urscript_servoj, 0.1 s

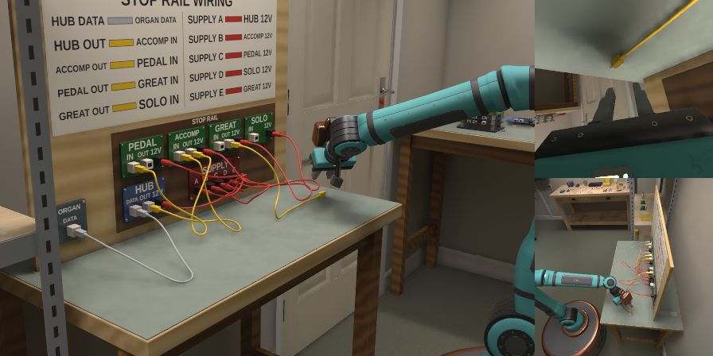R joints 20 -13 125 -55 46 82, 525 -313 925, 25 -72 -64, 94 33 0, 32. Base. Camera 577 1347 1374, 6 -96 -27, -100 -6 1
servoj([0.3573, -0.2349, 2.1801, -0.9548, 0.8070, 1.4307])
rq_move(181)
set_base([0.000, 0.000, 0.0000])

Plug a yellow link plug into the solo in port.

servoj([0.3586, -0.2240, 2.1849, -0.9670, 0.8000, 1.4481])
set_base([0.000, 0.000, 0.0001])
